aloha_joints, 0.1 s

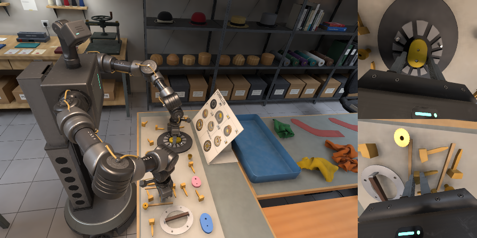R joints 99 66 -123 111 -66 -5 118, 413 -461 40, 0 0 -100, -26 97 0, 14. L joints 94 -20 -122 58 -62 20 -15, 540 -83 47, 0 0 -100, -12 -99 0, 55. Torso joints 747. Base. Camera 328 -964 904, 20 77 -61, 98 -20 7
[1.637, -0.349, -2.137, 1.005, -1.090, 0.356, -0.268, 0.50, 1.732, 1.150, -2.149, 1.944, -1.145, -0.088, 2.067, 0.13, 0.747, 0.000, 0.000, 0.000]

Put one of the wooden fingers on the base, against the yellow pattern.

[1.677, -0.334, -2.106, 1.046, -1.112, 0.362, -0.254, 0.50, 1.785, 1.166, -2.126, 1.979, -1.208, -0.060, 2.092, 0.07, 0.747, 0.000, 0.000, 0.000]
